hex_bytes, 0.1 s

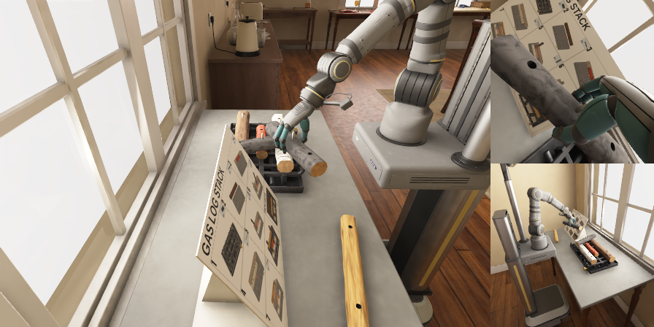R 121 377 642, 1 100 0, -93 1 -37, 40, tips 13 13 104, 18 65 105, 3 65 105. Base. Camera 1373, 0 56 83, 100 1 0

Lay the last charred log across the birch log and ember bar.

6E37A17F7804803761B00800800800800800800800800800800800800
